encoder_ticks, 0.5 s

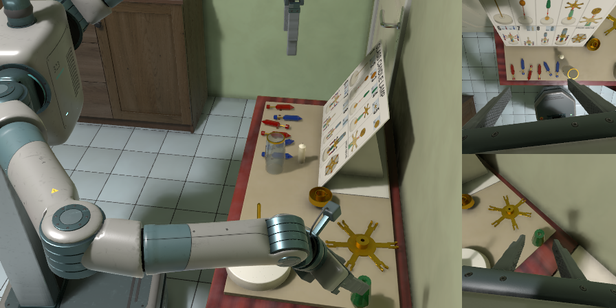R joints 89 60 -92 68 -70 51 -30, 795 -499 135, 55 33 -77, 51 -86 -1, 62. L joints 118 17 -103 63 115 -98 45, 707 120 342, 0 0 -100, 0 -100 0, 128. Torso joints 642. Camera 592 -1168 988, -3 78 -63, 100 2 -2
3066,2736,998,2825,1247,2630,1710,62,3385,2243,875,2770,3360,936,2562,128,642

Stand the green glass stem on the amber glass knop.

3052,2719,998,2809,1242,2612,1710,62,3385,2243,876,2770,3360,936,2562,128,642
